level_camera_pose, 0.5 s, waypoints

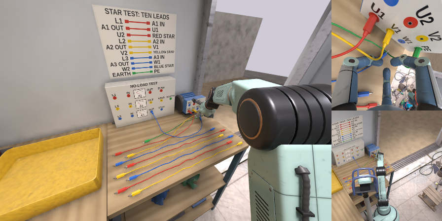R 246 401 632, 2 79 62, 88 -31 37, 19, tips 0 -18 133, 15 9 133, -15 9 132. Base. Head -24 30. Camera 1307, 0 51 86, 100 0 0
R562600408502579562588469537019t500500500i500500500m500500500 B500500500 E500500

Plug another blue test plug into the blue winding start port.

R562613416498579562585469543019
